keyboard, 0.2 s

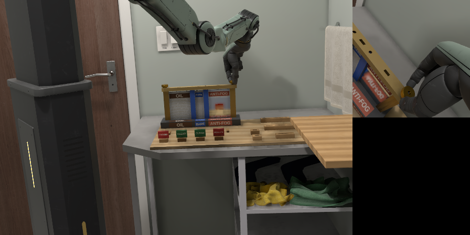R 216 246 1689, 1 100 0, -25 0 97, 10, tips 20 35 149, 21 75 150, 8 54 84, -13 50 75. Base. Camera 444, -2 23 97, 100 7 0

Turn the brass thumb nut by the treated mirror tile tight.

> z5 thumb -1 -12 2 index -2 12 2
